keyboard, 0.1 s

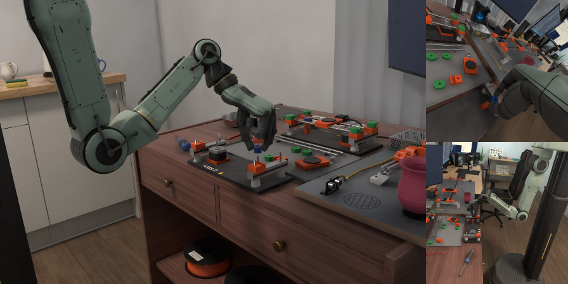R 95 311 956, 0 100 0, 92 0 -39, 7, tips 20 38 147, 22 74 149, 8 54 76, -14 51 68. Base. Camera 412, -2 30 96, 100 6 0

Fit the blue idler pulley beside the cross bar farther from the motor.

> f2 x7
